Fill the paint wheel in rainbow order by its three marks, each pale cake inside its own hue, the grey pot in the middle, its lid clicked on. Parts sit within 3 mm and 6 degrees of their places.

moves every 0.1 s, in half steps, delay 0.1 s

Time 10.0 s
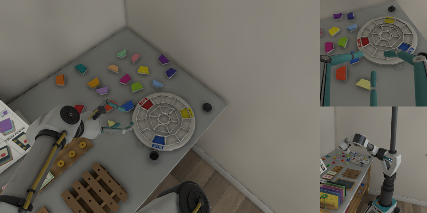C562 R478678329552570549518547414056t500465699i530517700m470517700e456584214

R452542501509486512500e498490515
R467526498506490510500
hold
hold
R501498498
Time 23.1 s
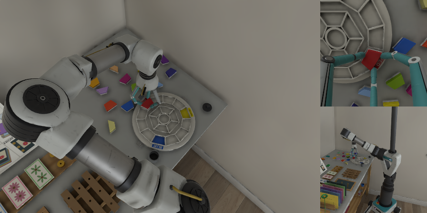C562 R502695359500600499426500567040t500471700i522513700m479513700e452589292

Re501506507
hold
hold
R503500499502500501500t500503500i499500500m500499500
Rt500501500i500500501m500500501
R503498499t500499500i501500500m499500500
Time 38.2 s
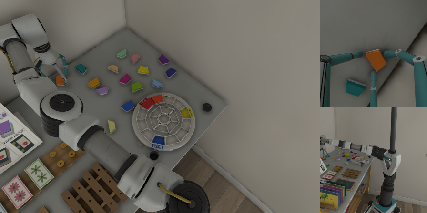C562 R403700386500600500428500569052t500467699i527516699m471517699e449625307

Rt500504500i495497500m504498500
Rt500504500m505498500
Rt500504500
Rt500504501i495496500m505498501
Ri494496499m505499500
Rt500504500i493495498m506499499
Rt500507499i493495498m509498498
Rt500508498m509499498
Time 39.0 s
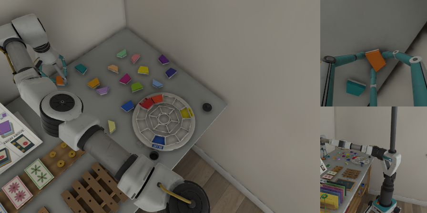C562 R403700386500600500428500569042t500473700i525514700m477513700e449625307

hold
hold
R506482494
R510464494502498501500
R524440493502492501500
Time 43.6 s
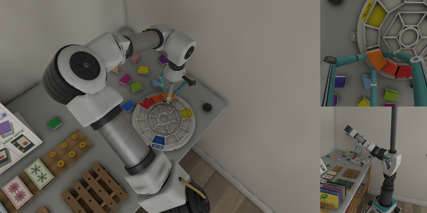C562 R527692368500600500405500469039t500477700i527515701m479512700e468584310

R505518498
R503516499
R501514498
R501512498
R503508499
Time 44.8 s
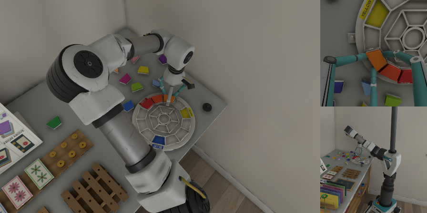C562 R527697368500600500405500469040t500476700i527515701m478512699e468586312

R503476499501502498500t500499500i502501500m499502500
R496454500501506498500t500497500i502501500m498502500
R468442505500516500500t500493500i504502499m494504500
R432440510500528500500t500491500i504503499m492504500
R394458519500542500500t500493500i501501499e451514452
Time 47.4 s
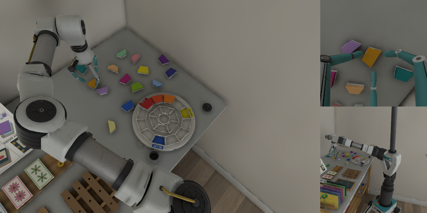C562 R439695385500600500431500572057t500465700i530517700m470518700e444612295

hold
R501502498
R501514498500502500500
R501522498
R503524499
R503518499
hold
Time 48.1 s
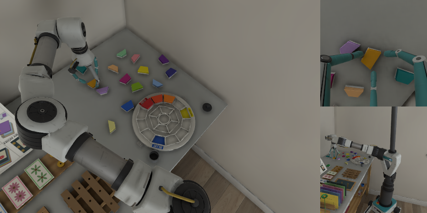C562 R439699386500600500431500573057t500465700i530517700m470518700e444614296

hold
hold
hold
Rt500505500i494497500m505497500
hold
Rt500505500i494497500m505497500
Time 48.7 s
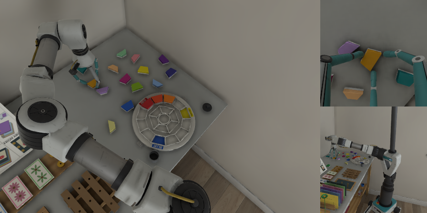C562 R439700386500600500431500573048t500469700i526515700m473515700e444614296

Rt500505500i495497500m505497500
Rt500505500
Rt500506500i494495499m505497500
Rt500507499i494494498m505496499
Rt500508498i495493498m505494499
Rt500509498i496493498m505493498
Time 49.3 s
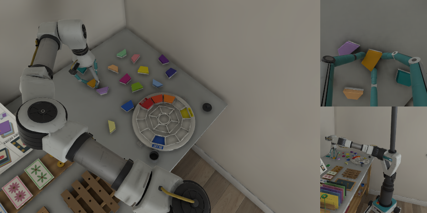C562 R439700386500600500431500573040t500471700i521514700m478514700e444614296

Ri496492498m504492498
Rm504491498
hold
hold
R504480497e507492508
R506462497502504501500
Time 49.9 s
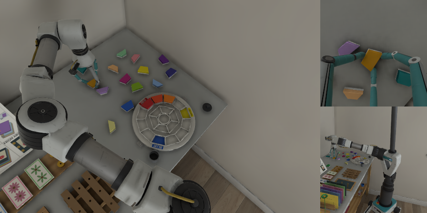C562 R439700386500600500431500573040t500471700i521513700m478513700e444614296

R523438492502516501500
R549426486500530500500
R588432478500546500500
R624450471500556500500e504470489
R648470464500562500500
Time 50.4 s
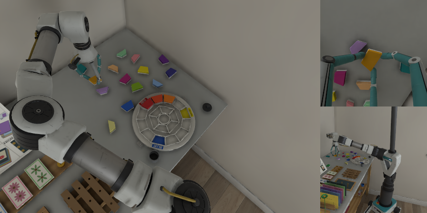C562 R445689384500600500442500582040t500471700i521513700m478513700e444608293

R658486462500562500500
R662494460498564499500
R662498460498564499500e509500521
R662498460498564499500e515500531
R662496460500564500500e521502541
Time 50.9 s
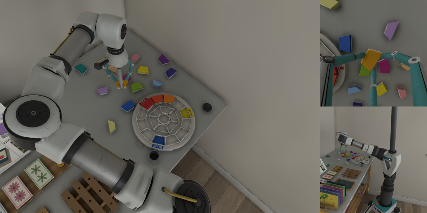C562 R480686376499600500489500599040t500471700i521513700m478513700e446603293

R662496460498564499500e526504551
R661496462498564499500e532508561
R658498462499562497500e536512566
R656498463499560497500e539516570
R644498463501556498500e543518570
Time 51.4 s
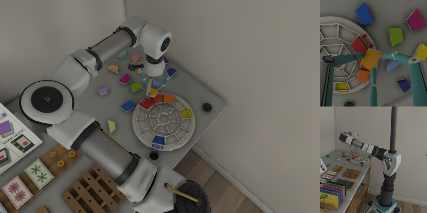C562 R510686368499600500530500595040t500471700i521513700m478513700e451603302

R629500466500550500500e546518569
R607508473500542500500e542518560
R582516480498534499500
R553524486498524499500
R530524491499516497500
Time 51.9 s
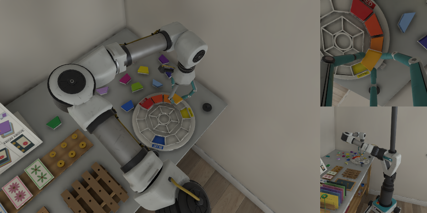C562 R537688362500600500563500578040t500471700i521513700m478513700e461607317

R514518496501508498500
hold
hold
hold
R502508497
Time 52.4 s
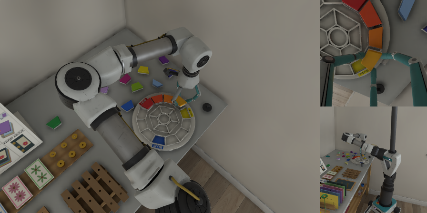C562 R540691361500600500567499574040t500471700i521513700m478513700e462608318

R502516497500498500500
R502522497
R501520498
R503516499
R503512499
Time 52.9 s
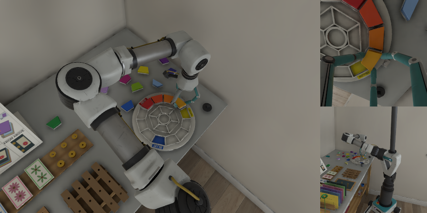C562 R539695361501600500566499575040t500471700i521513700m478513700e462608318

R503512499
R503510499
hold
hold
Rt500508498i497495499
hold
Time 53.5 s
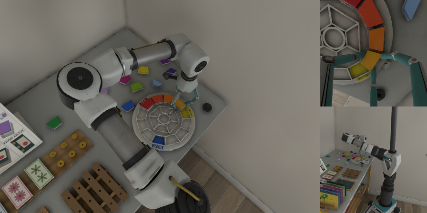C562 R539697361501600500566499575040t500470700i521513699m478512700e462609319

Rm504494499
hold
R502502497499500502500t500504499i499497499m502497499
Rt500500501i499500500m499500500
R503500499t500499500i501500500
R503498499499500502500t500499500i502501500m498501500
R503486499t500498499i503501500m497501500
R501466498t500498499i503502500m496502500
R490448510500506500500t500494499i507504500m492504500
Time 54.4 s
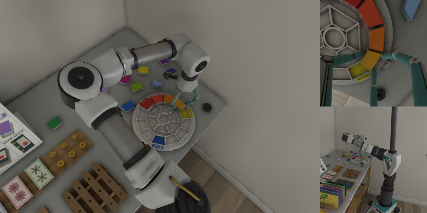C562 R539697361500600500566500575044t500468700i523514699m477514699e462609319

R468440533500512500500t500497500m494503500
R440448563500520500500t500499500i505502500
R415468587500524500500t500502500m499501500
R398486601500528500500
R391496609502528501500e496512500
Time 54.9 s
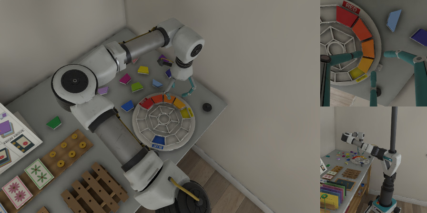C562 R531687370500600500573500568057t500464700i530518699m470517699e460608316

R390498611502528501500e502514508
R394498608502528501500e513512518
R401504600502528501500e516520525
R411512590502526501500
R427522574503522504500
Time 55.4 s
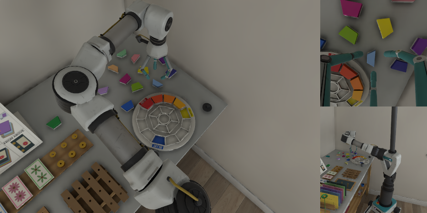C562 R508687393501600499585500552057t500465700i530517699m470518699e460611317

R444532556503518504500
R464536535503512502500
R482532520502508501500
R494524506
R502512501
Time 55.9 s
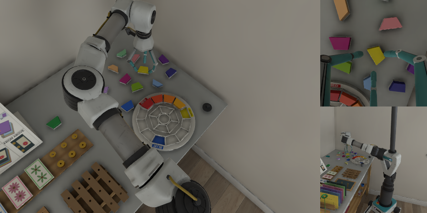C562 R496694405500600500591500541057t500465700i530517699m470518699e462616321

hold
hold
hold
R503508499
R503518499
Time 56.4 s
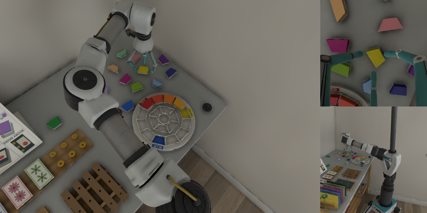C562 R496695405500600500591500540057t500465700i530517699m470518699e462616321

R504524497
R504522497
R504512497
hold
R503500499
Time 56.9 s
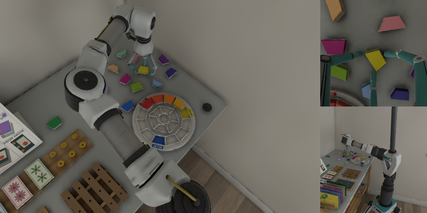C562 R496700405500600500591500541057t500465700i530517699m470518699e462618322

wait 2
Rt500505500i496497500m504497500
hold
Rt500505500i496498500m505498500
Rt500505500i495498500m505498500
Rt500505500i495498500m505498500
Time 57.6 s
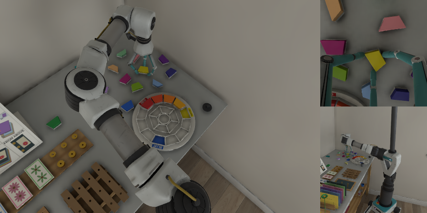C562 R496700405500600500591500541047t500471700i527515699m474515699e462618322

Rt500505500m504497500
Rt500506500i495497500m505498500
Rt500506499m505498500
Rt500506499i494496499m506499500
Rt500505498i493494498m507500499
